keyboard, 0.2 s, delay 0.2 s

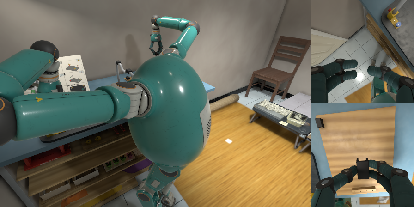R 3 371 1340, -1 100 1, 85 0 53, 18, tips 0 -16 144, 12 18 146, -12 19 146. L -380 368 495, -18 98 -7, 16 10 98, 18, tips 0 18 129, 12 -17 131, -12 -17 131. Base. Camera 1466, -1 54 84, 100 1 0

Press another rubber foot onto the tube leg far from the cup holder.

R> a33 r16 s37 e2 x15
